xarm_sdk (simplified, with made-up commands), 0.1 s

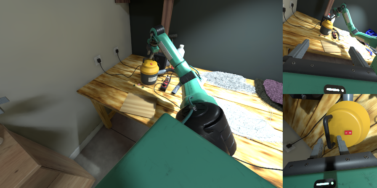R 613 -689 1023, 41 -21 -89, -84 31 -45, 38. L 580 118 1104, 5 -99 -13, -96 -8 27, 110. Camera 111 -61 1348, 49 -52 -70, -72 -69 0
right.set_servo_cartesian([612.5, -689.0, 1022.6, -152.9, -3.0, -111.7])
right.set_gripper_position(296)
left.set_servo_cartesian([579.9, 118.3, 1104.3, 115.1, -72.5, -21.4])
left.set_gripper_position(850)

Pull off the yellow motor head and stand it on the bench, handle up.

right.set_servo_cartesian([627.9, -696.2, 1000.8, -152.6, -2.0, -113.5])
left.set_servo_cartesian([580.3, 117.8, 1104.2, 115.0, -72.6, -21.3])
